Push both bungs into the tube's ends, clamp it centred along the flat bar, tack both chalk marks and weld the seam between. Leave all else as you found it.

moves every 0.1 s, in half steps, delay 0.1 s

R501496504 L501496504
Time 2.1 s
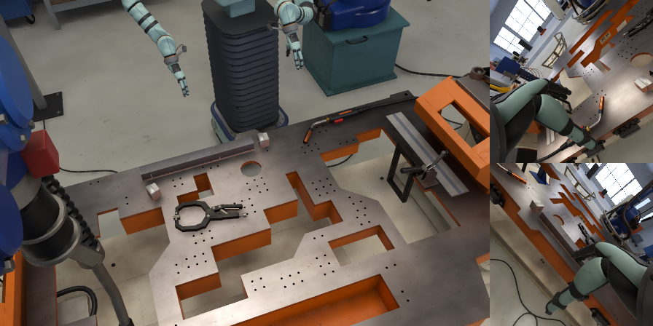C548 R415811643500600500541500409080t513490603i518589604m503590605e364717699 L537780638500600500459500591081t513510603i518411604m503411605e558771717

R501502504 L500504502e513498495
R501516504e502520498 L500518502e535500491
R500532502e501534496 L502534502e548508486
R500546500e501548496 L504548501502500502500e540524486
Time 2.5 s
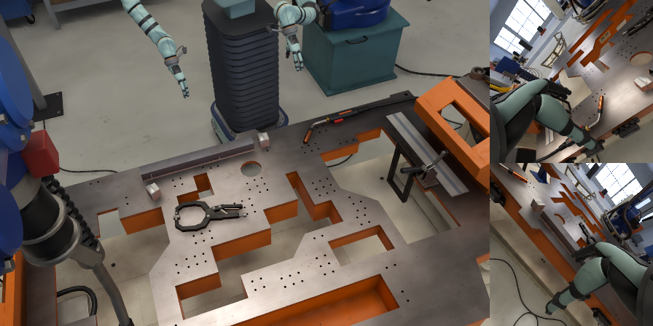C548 R415816643500600500541500409080t513490603i518589604m503590605e364721699 L537784638500600500459500591081t513510603i518411604m503411605e565772716

R502550502500500502500e499556496 L502552502e520544488
R502544502e500552498 L500544502e506554491
R501538504500500500500e497550505 L500536502e502552489
R499534504e493556514 L501534504e514542487
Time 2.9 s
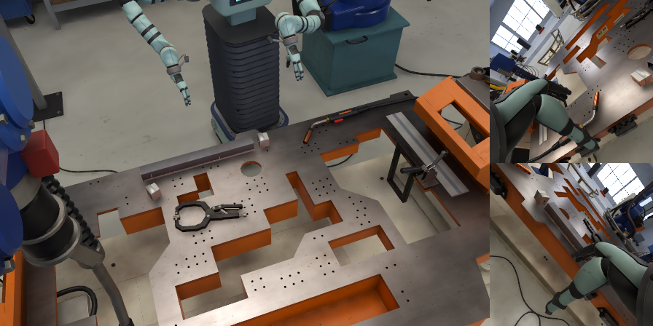C548 R415827643499600501541501409080t513490603i518589604m503590605e364733699 L537796637499600501459499591081t513510603i518411604m503411605e567783714

R499532504e490562520 L501532504e521536484
R500526502e489564527 L501524504498500500500e513540481
R500512502498500498500e489554529 L501510504e503536483
R500498502e494530520
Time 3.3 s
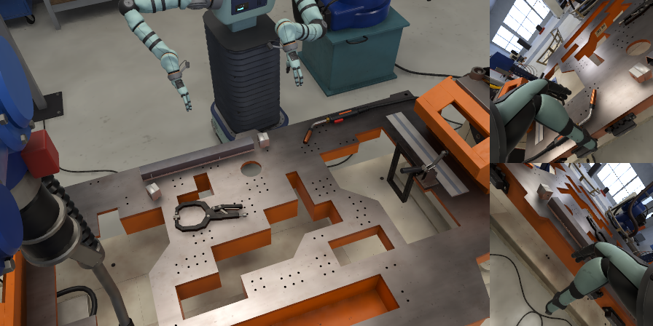C548 R415833643500600501541501409080t513490603i518589604m503590605e361746705 L537802637499600500459499591081t513510603i518411604m503411605e571792710

L499492504
hold
R501498504
hold
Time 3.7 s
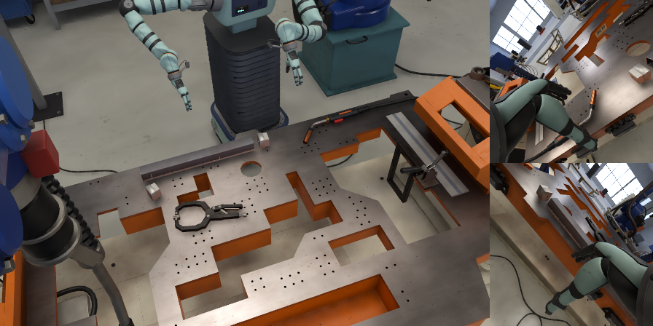C548 R415833643500600500541500409080t513490603i518589604m503590605e361747706 L537801638499600500459500591081t513510603i518411604m503411605e570791710

B501498500
B504493500
B509485499
L498500498500500498500 B514476499
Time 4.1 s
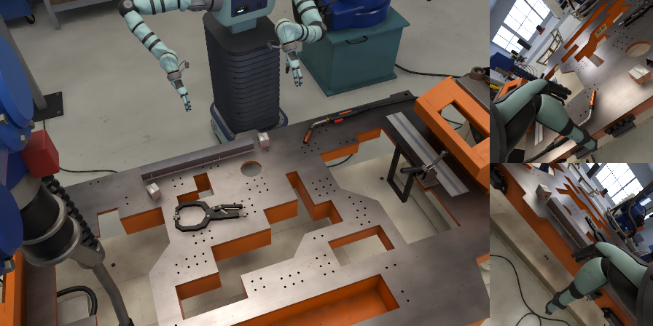C548 R413832641500600500541500409080t513490603i518589604m503590605e359747703 L535801635499600500459500591081t513510603i518411604m503411605e568791707

B518468499
B522461498
B526455497
B528450497
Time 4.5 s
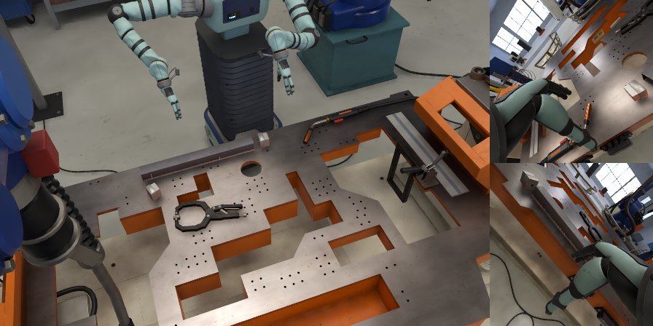C548 R401833625500600500540500408080t513490603i518589604m503590605e347747688 L523801619500600500460500592081t513510603i518411604m503411605e556791691

B530446498
B532443498
B533441497
B533441497
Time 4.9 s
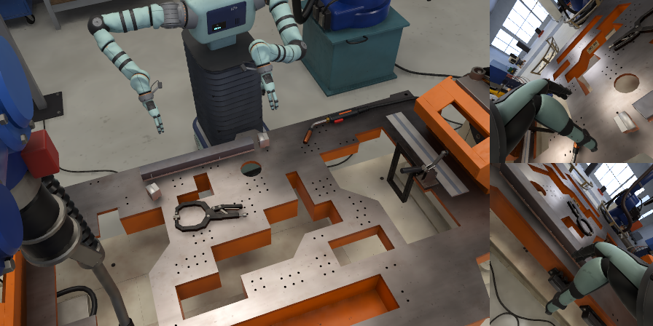C548 R383833603500600500540500408080t513490603i518589604m503590605e329747667 L504801596500600500460500592081t513510603i518411604m503411605e539791668

B533443497
B531446497
B529449498
B526454498
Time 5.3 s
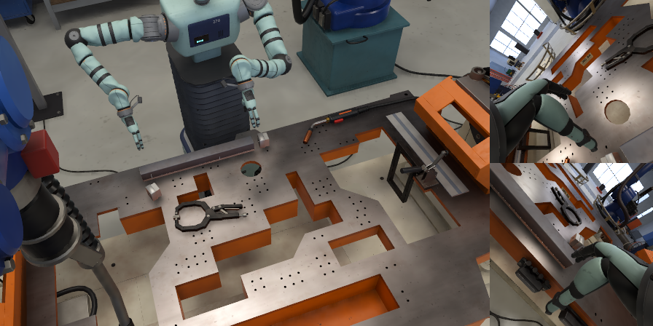C548 R365833581500600500539500408080t513490603i518589604m503590605e312747646 L486801573500600500461500592081t513510603i518411604m503411605e522791645

B522460498
B518467498
B514475499
B510484499
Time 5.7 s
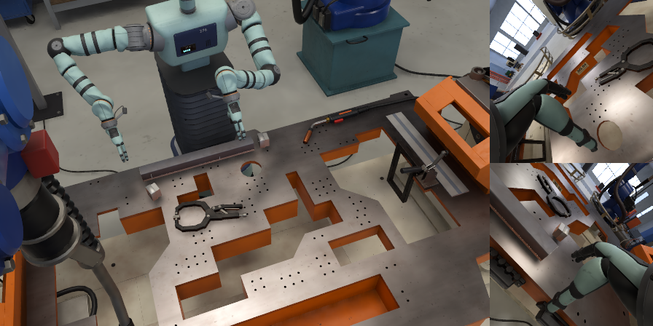C548 R353833568500600500538500408080t513490603i518589604m503590605e301747633 L475801559500600500462500592081t513510603i518411604m503411605e511792631

B505492500
hold
hold
hold
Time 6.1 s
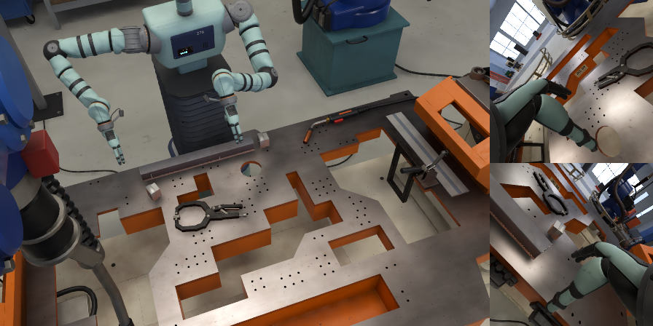C548 R352833566500600500538500408080t513490603i518589604m503590605e300747631 L474801558500600500462500592081t513510603i518411604m503411605e509792629

hold
hold
hold
hold
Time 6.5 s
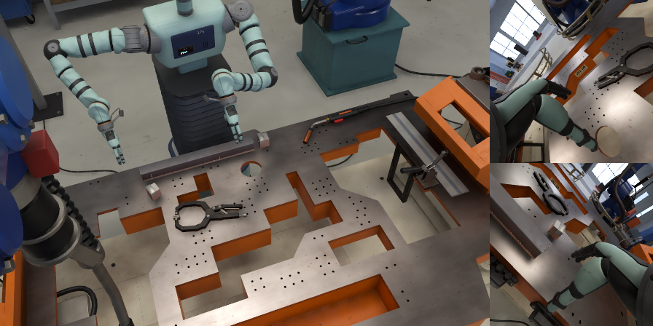C548 R352833566500600500538500408080t513490603i518589604m503590605e300747631 L474801557500600500462500592081t513510603i518411604m503411605e509791629

hold
hold
R509496502t500501500i500499500m500499500 L504498507500512500500t500499500i500501500m500501500
R521498504t500505501i500495501m500495500 L509500515500530500500t500495501i500505501m500505500
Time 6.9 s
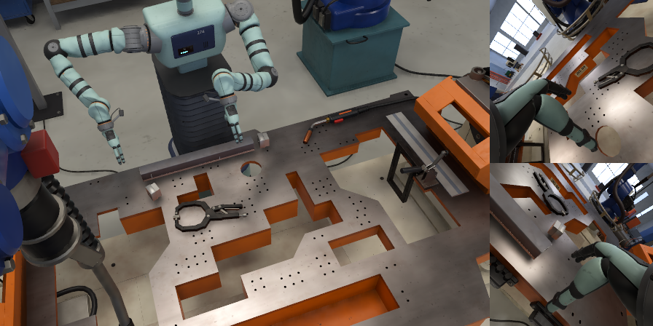C548 R353833566500600500538500408080t513490603i518589604m503589605e300747630 L474801558500600500465500594081t513510603i518411604m503411605e510791630

R538498507t500504501i500494501 L517502525500552500500t500496501i500506501
R553496508500502500500t500504501m500495500 L523504534500570500500t500496501m500505500
R565498509t500508501i500496501m500499500 L526506540500582502500t500492501i500504501m500501500
R574500512500502500500t500502500i500501500m500498500 L527506542502590502500t500498500i500500499m500502500
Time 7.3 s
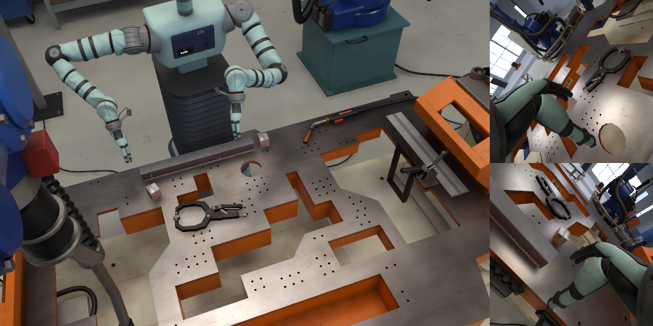C548 R364833567500600500537500407075t513496605i518582606m503584605e301754626 L478803564501600500514500599075t513504605i518418606m503416605e523793638

R578502511i500501500m500499500 L529506541502594502500i500499500m500501500e540506539
R580500511500502498500 L528506539500594502500e528506529
R582500510500502498500 L527506542500592502500e522498518
R582500510500502500500 L529508541500592502500e516490507
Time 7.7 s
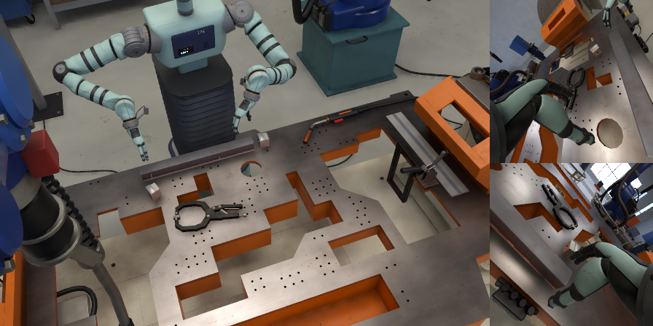C548 R381835570500600500536500407074t513496604i518583606m503583605e306772619 L484805573501600500575500566074t513504604i518417605m503417605e531794645

R582500510500502500500 L529506541502594502500e511482496
R580500511 L529506541502594500500e509474486
R580500511500502500500 L527506542502594500500e507468482
R580500511 L527504542502594500500e506464478
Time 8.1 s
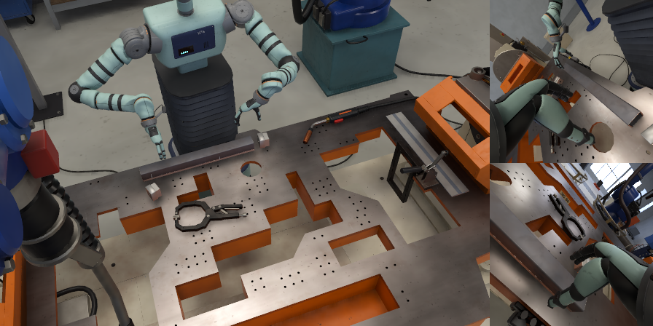C548 R399835572500600500534500406074t513496604i518583606m503583605e318791612 L490807582501600499600499501074t513504604i518417606m503417605e533789644

R580502513500502498500 L527506542502594500500
R580502513500504498500 L527508542502594500500
R580500511 L529506541502594500500e520426478
R578500511 L529506541502592500500e524410479
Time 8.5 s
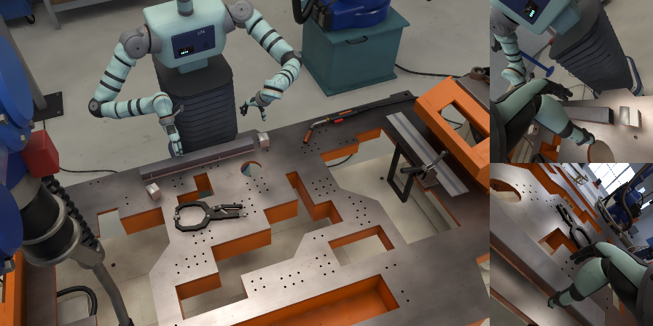C548 R417836574500600500532500405074t513496604i518583606m503583605e336806607 L495810590500600499576499435074t513504604i518417606m503417605e537778640

R567498511498502500500 L526504540502586500500e520392476
R555498509 L522504536502580500500e509374474
R540498506 L520500527502558500500e500400480
R525498503 L514498518500536498500e496452491
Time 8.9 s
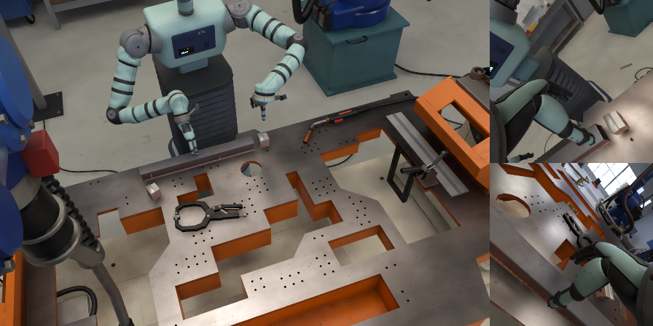C548 R429837576500600500531500405074t513496604i518583606m503583605e350813605 L500811598500600500530500405075t513504604i518417606m503417605e540755636

R513498502 L506498509500520500500
L503496504
hold
hold
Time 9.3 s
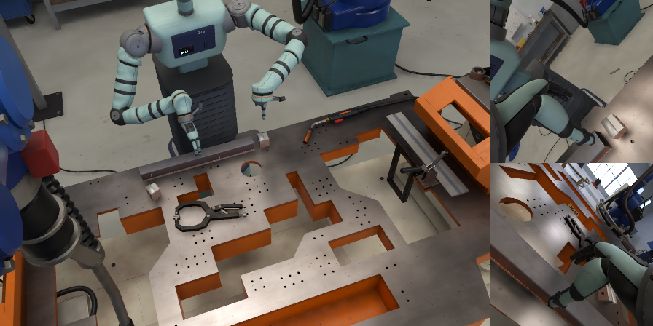C548 R431837576500600500531500405074t513496604i518583606m503583605e352813605 L501811599500600500521500402075t513504604i518417606m503417605e540753636

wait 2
R498496502 L499496504
hold
R498496502
L498496502
hold
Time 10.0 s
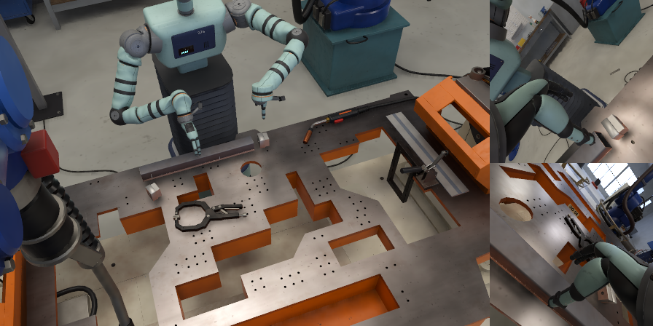C548 R431837576500600500531500405074t513496604i518583606m503583605e351813605 L501811599500600500521500402075t513504604i518417606m503417605e540753636

hold
R500504502t500504500i500496500m500495500
R500516502
R498530502t500502500i500498500m500499500
R498542502t500509501i500496500m500498500
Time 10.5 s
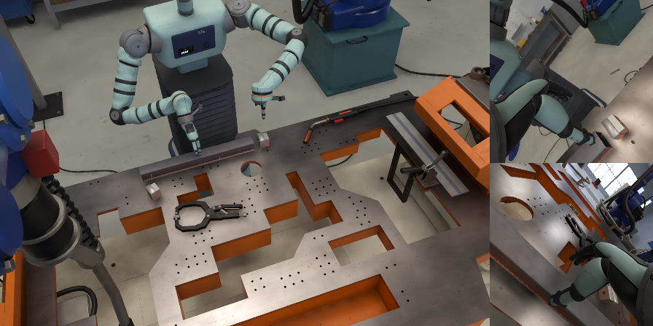C548 R431840576500600500531500405067t513499604i518579606m503579605e351813606 L501811599500600500521500402075t513504604i518417606m503417605e540753636

R500550500t500501500i500499500m500499500
R500552502t500499500m500499500e494498499
R498544502
R498534500
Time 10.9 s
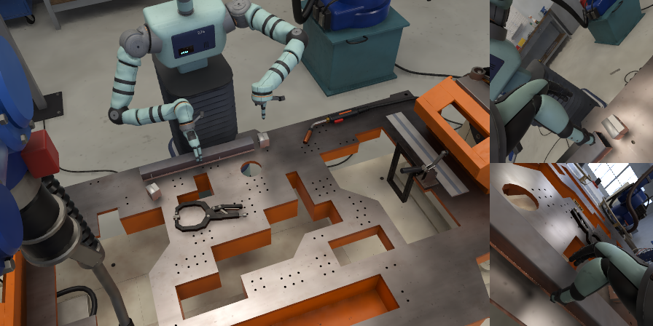C548 R431851576500600500531500405064t513501605i518578606m504579605e349813607 L501811599500600500521500402075t513504604i518417606m503417605e540753636

R500520502
R500510502
hold
R498498502502502500500
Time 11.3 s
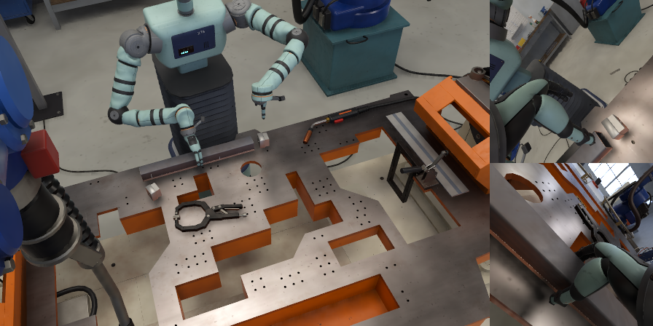C548 R431856576500600500531500405065t513500605i518578606m504579605e349813607 L501811599500600500521500402075t513504604i518417606m503417605e540753636

Rt500502500i500499500m500497500
R500496502500500500500t500504500i500497500m500495500
Rm500495500
Rt500504500i500497500m500495500
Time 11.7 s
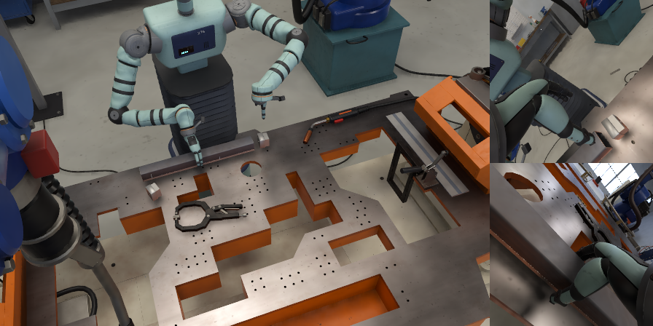C548 R431856576500600500531500405060t513503605i518576606m504575605e349814608 L501811599500600500521500402075t513504604i518417606m503417605e540753636

Rt500504500i500497500m500495500
Rt500504500i500497500m500495500
Rt500504500i500497500m500495500
Rt500504500i500497500m499500500
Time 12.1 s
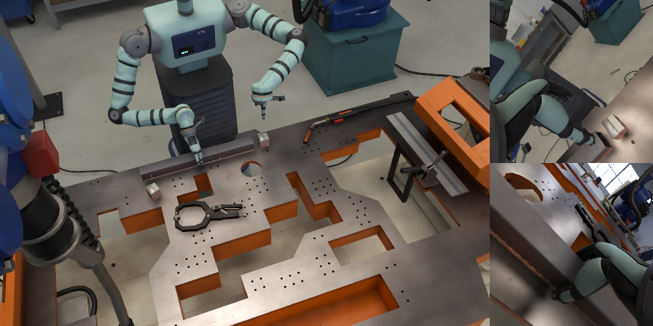C548 R431856576500600500531500405052t513507605i518573606m504570605e349814608 L501811599500600500521500402075t513504604i518417606m503417605e540753636

Rt500504500i500497500m500501500
Rt500504500i500496500
Rt500499500
Rt500507499i500496499m500497499
Rt501524495i500485498m500491498
Rt503538488i499476495m500486497
Rt504541485i499473494m500485497
Rt504542484i499471492m500483496
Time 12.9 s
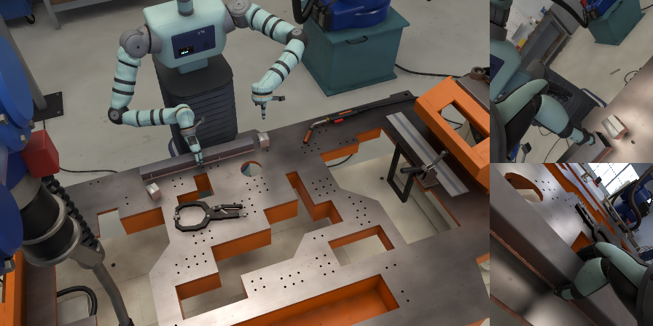C548 R431856576500600500531500405043t513513604i517569605m503569605e349814608 L501811599500600500521500402075t513504604i518417606m503417605e540753636

hold
Rm501483496
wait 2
R500496500504500501500
R500496498509500502500
R501494494517500505500
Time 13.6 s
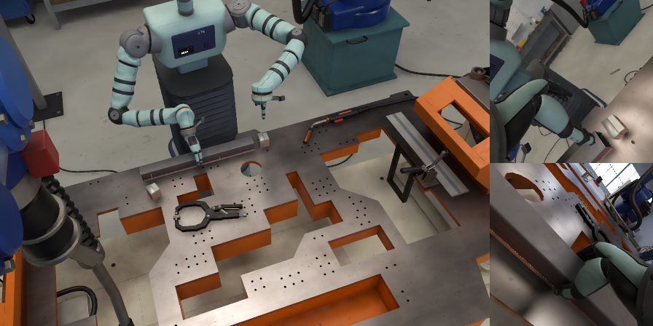C548 R431856576499600503531503405043t513512605i517568605m504569605e350813607 L501811599500600500521500402075t513504604i518417606m503417605e540753636

R502492491526500509500
R502492489531500510500
R502492489535500511500e530486466
R502492487537500511500
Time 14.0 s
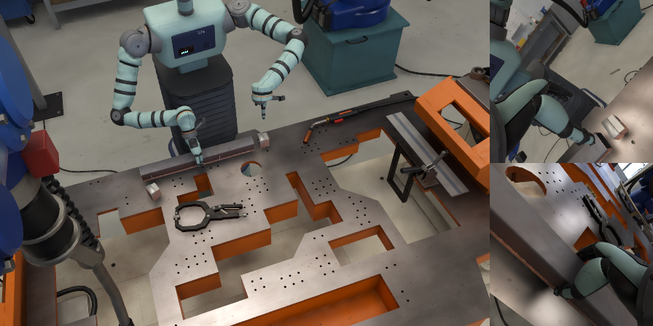C548 R431855574493598521530522407043t513512605i517568605m504568605e355812602 L501811599500600500521500402075t513504604i518417606m503417605e540753636

R504494487537500511500
R502496489535500511500
R502496489535500511500
R502496489535500511500
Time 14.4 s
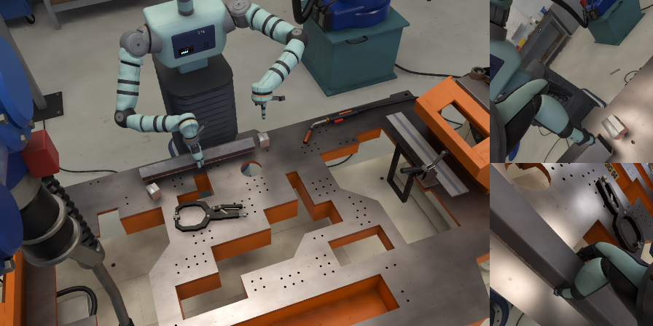C548 R432854572485588545528547416043t513512605i517568605m504568604e362808595 L501811599500600500521500402075t513504604i518417606m503417605e540753636

R502496491535500511500
R501490494531502510500
R500484498526502509500
R500474500520500506500
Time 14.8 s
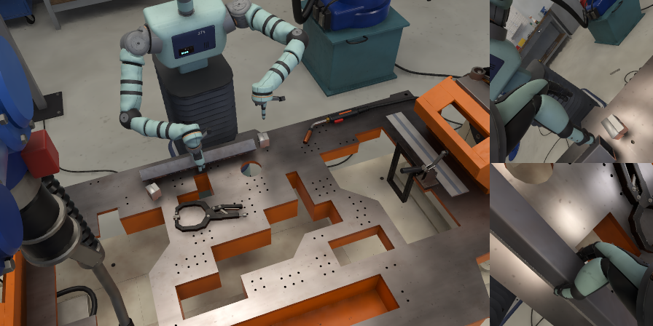C548 R432853571479573565522568430043t513513605i517569605m504569605e368804590 L501811599500600500521500402075t513504604i518417606m503417605e540753636

R500464502511500504500
R502454500504500501500
R503440495502500500500
R503440495
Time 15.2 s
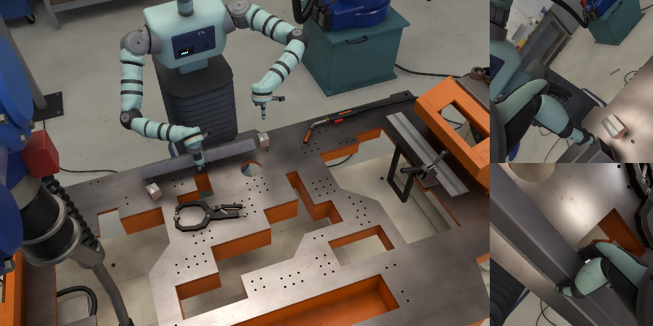C548 R432847571477567571521574436043t513517604i517573605m504573606e368800586 L501811599500600500521500402075t513504604i518417606m503417605e540753636

R502450498500500500500e504486489
R502464500e505494495
R502472500e505490493
Re503490493
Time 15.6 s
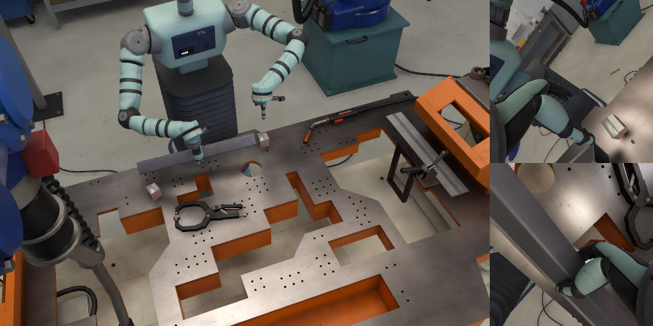C548 R432840571477567571521575437043t513517604i517573605m504573606e368798584 L501811599500600500521500402075t513504604i518417606m503417605e540753636

hold
hold
R502484500
R502480500500498502500
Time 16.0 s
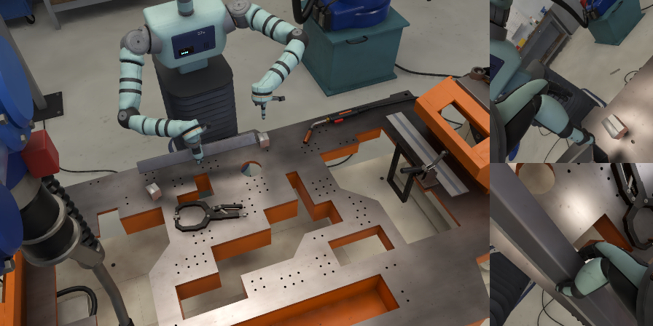C548 R432839571477567571521575437043t513517604i517573605m504573606e368797584 L501811599500600500521500402075t513504604i518417606m503417605e540753636

R502476502501494504500
R502474502499492504500
R502470500499490504500
R502470500501486504500
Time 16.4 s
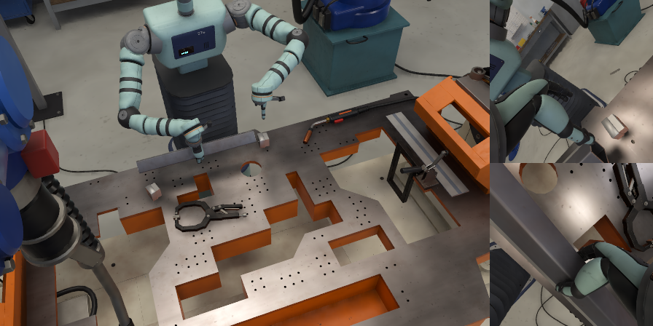C548 R432837571472565570521576438043t513517604i517573605m504573606e370794581 L501811599500600500521500402075t513504604i518417606m503417605e540753636

R502468502501480506500
R503472504501476506500
R503474504501470504500
R501474506501464504500e518482488
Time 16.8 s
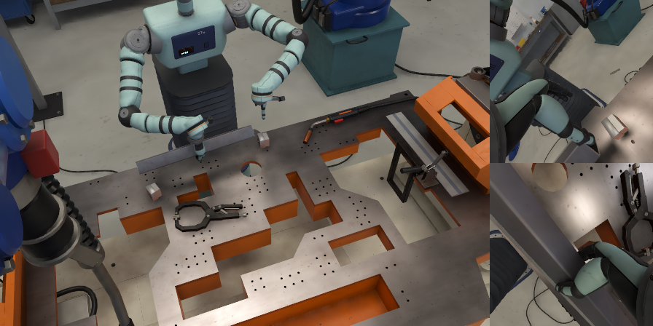C548 R432833571459563566528578443043t514517604i517573605m504573606e373790579 L501811599500600500521500402075t513504604i518417606m503417605e540753636

R499478506500460502500e514480489
R499482506500458500500e513486491
R497484507498454500500e511486492 Le495494495
R498486509498452500500e509488494
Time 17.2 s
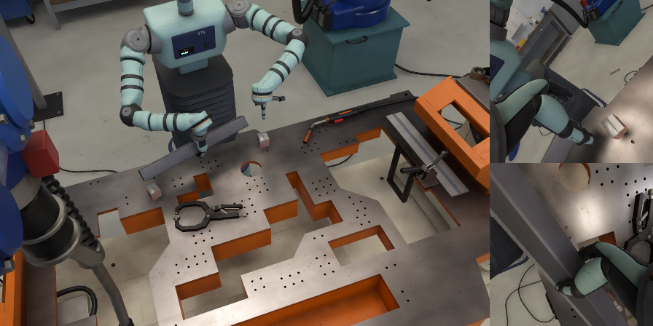C548 R431831572440562550543578455043t514518604i517573605m504573606e375787577 L501811599500600500521500402075t513504604i518417606m503417605e540752636

R498486509498452500500e508492498
R496488509500452500500e507490496
R496488509500452500500e504494497
R498486509500452500500e502496498
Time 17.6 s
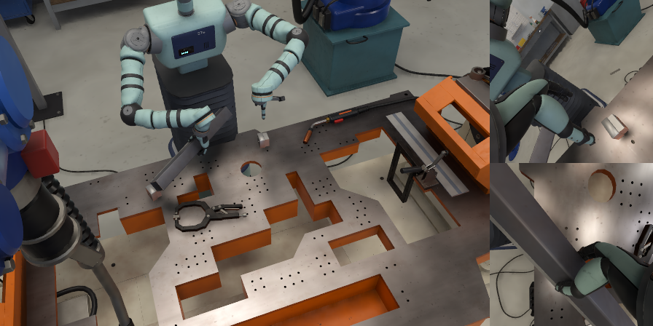C548 R429831572425562524556578474043t514518604i517573605m504573606e375786576 L501811599500600500521500402075t513504604i518417606m503417605e540752636

R498488509500452500500e499494496
R496488509498452500500e498498500
R494488511500454500500e495508505
R494486511500454500500e492504502
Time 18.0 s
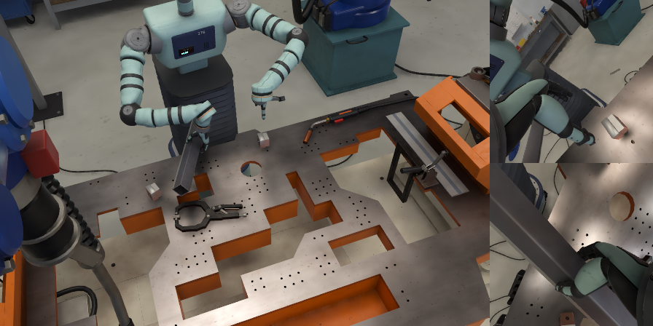C548 R427831573422562495562578496043t514518604i517573605m504574606e374787577 L501811599500600500521500402075t513504604i518417606m503417605e540752636

R496486509500452498500e491496498
R496488509500452500500e488502502
R494488511500454500500e487514509
R494488511500454500500e486518511
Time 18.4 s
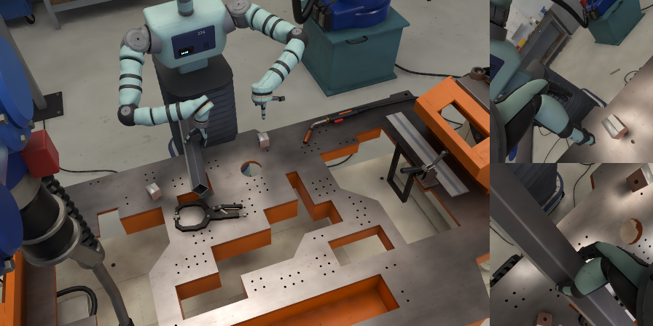C548 R426831573429562467559578519043t514518604i517574605m504574606e371789578 L501811599500600500521500402075t513504604i518417606m503417605e540752636

R494486509500452500500e483512507
R494488509500452500500e480500502
R492488512500452500500e478502504 L501496504
R492488510500452500500e476512511
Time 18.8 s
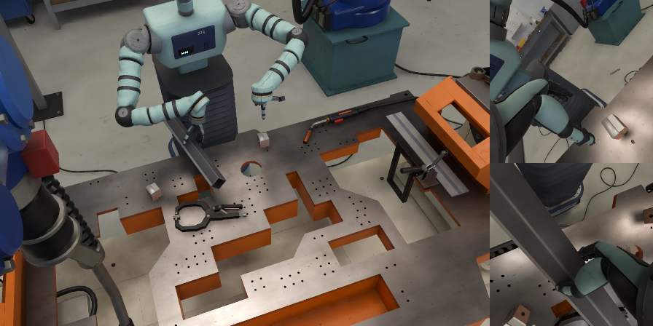C548 R424831573445562444549578539043t514518604i517574605m504574606e366791580 L501811599500600500521500402075t513504604i518417606m503417605e540752636

R492488510500452500500e474518515
R492488510500452500500e473518518
R492488510500452500500e471518518
R492488510498452500500e469516518
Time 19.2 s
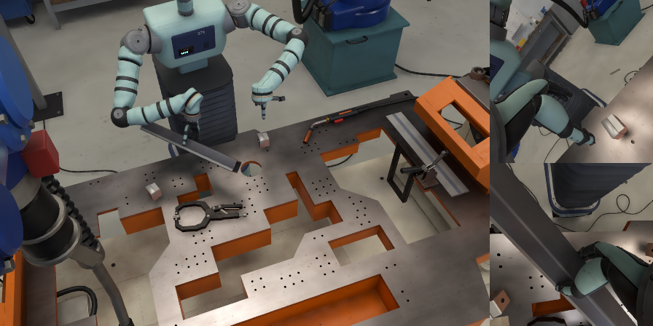C548 R423831574470563428531578555043t514518604i517574605m504574606e360796584 L501811599500600500521500402075t513504604i518417606m503417605e540752636

R492488510498452500500e469514518
R492486510500452500500e467510519
R491488508500452500500e465508517
R491488508500454500500e465504517
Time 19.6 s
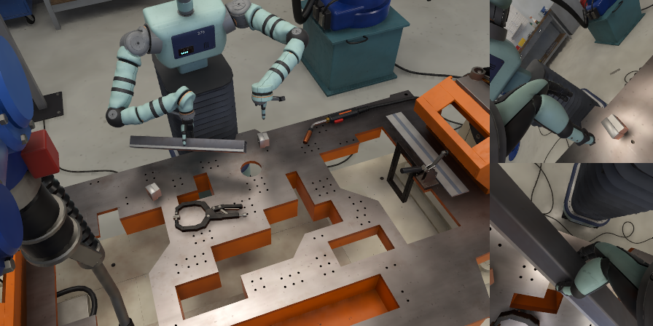C548 R422831574498562422510578562043t514518604i517574605m504574606e352799589 L501811599500600500521500402075t513504604i518417606m503417605e540752636

R491492508500458500500e467502517
R491494508500462500500e471500516
R493500507500466500500e474502515
R495504507500472500500e478504514
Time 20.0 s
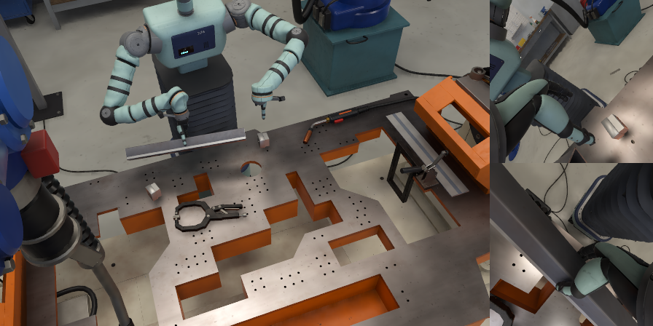C548 R421832575522562425490578562043t514518604i517574605m504574606e346800594 L501811599500600500521500402075t513504604i518417606m503417605e540752636

R495508507500478500500
R495510507500484500500
R497510507500490500500
R497512507
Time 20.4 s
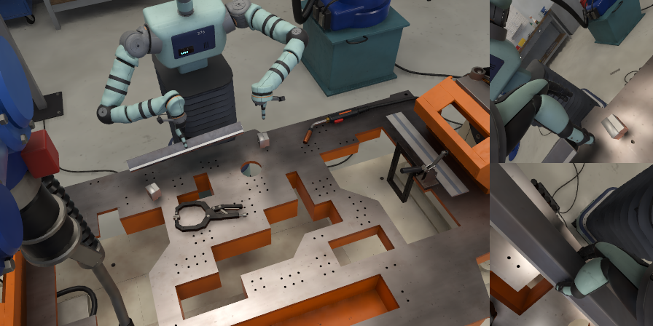C548 R421837575534562430481578560043t514518604i517574605m504574606e342802598 L501811599500600500521500402075t513504604i518417606m503417605e540752636

R499510506
R499506506500500500500
R499500506
R499496506
